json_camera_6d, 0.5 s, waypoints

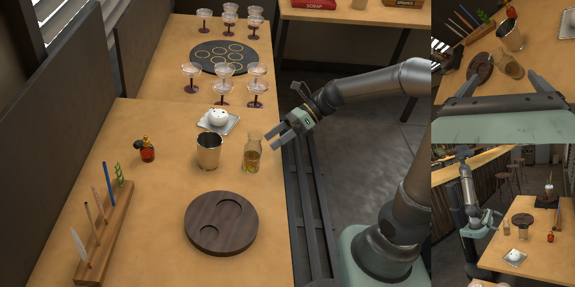R 161 -9 1031, -79 59 14, 0 -23 97, 110. Base. Camera 1653, 4 -74 -67
{"arm": {"position": [0.161, -0.009, 1.031], "rotation": [-0.608, -0.773, -0.180, 0.000, -0.227, 0.974], "gripper": 0.110}, "base": [0.000, 0.000, 0.000]}

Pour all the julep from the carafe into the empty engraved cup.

{"arm": {"position": [0.166, -0.005, 1.042], "rotation": [-0.506, -0.708, -0.493, -0.153, -0.489, 0.859], "gripper": 0.110}, "base": [0.000, 0.000, 0.000]}
